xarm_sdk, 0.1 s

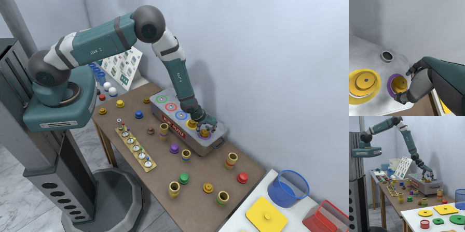R 642 -14 154, 0 0 -100, 100 -5 0, 39, tips 15 10 124, 15 84 126, 6 44 74. Camera 330 -589 900, 17 68 -72, 98 -18 6
arm.set_servo_cartesian([642.2, -13.6, 154.3, -179.9, 0.1, 87.3])
arm.set_gripper_position(348)
arm.move_thumb(14.9, 9.5, 124.4)
arm.move_index(14.7, 84.0, 125.7)
arm.move_middle(6.5, 43.7, 74.2)

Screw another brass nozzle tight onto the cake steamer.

arm.set_servo_cartesian([638.0, -42.6, 165.2, -179.9, 0.1, 84.3])
arm.set_gripper_position(355)
arm.move_thumb(14.5, 8.7, 124.4)
arm.move_index(14.7, 84.5, 125.7)
arm.move_middle(6.5, 43.7, 74.3)
